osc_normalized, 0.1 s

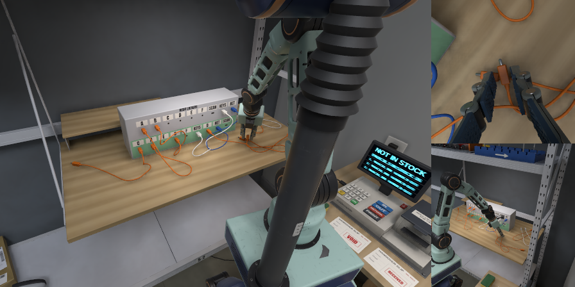R 504 -99 40, 40 -22 -89, -49 -87 0, 24. Camera -280 349 583, 78 -29 -56, -33 -94 4

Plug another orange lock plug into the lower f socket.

[0.001, -0.002, -0.008, 0.000, 0.000, 0.000, 0.65]
